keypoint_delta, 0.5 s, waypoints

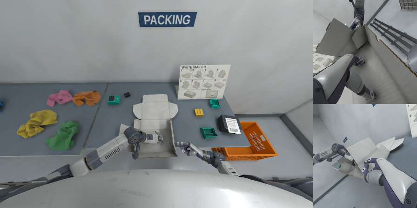R 147 712 147, -92 29 -26, -33 -25 91, 0, tips 33 78 94, 30 110 121, 6 40 64, -10 38 59, -22 38 54. L -25 742 229, 1 98 17, -100 2 -5, 96, tips 15 11 122, 20 -100 126, 4 -106 125, -13 -107 122, -28 -105 102. Base. Head 0 53. Camera 1557, 0 80 60, 100 0 0

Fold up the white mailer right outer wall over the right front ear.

R496499503503505496502504496t500500500i500501500m500500500r500500500l500500500 L499507500511500499489501498t503497501i500505501m500500499r500500500l500500500 B500500500 E499500
